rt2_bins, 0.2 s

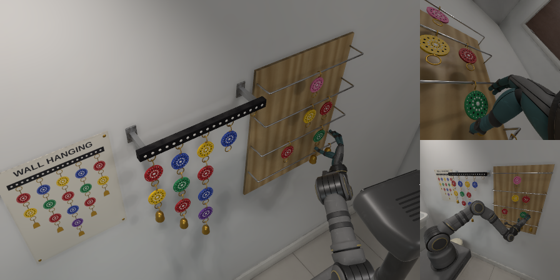R 548 -378 1025, 100 0 -1, 1 -76 64, 72, tips 13 -3 105, 18 82 106, 3 82 106. Base. Camera -203 653 2167, 60 -40 -69, -55 -84 1

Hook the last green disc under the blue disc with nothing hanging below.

0 135 128 128 128 128 128 25 128 128 128 128 128 128 128 128 128 128 128 128
